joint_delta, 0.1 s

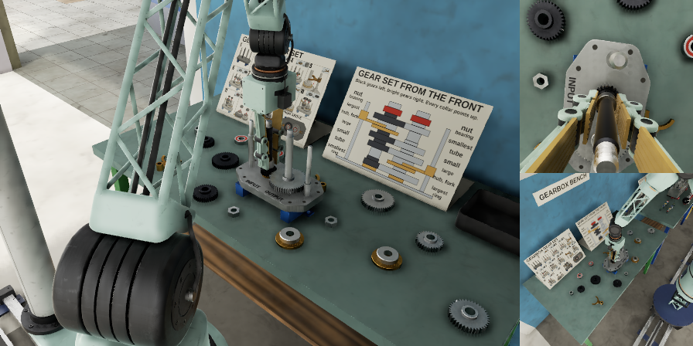R joints -29 39 111 0 30 119, 659 347 118, 0 0 -100, 100 0 0, 28. Torso joints 155. Camera -160 -394 798, 61 57 -55, 69 -73 0

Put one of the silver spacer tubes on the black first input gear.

R500500500500500500514
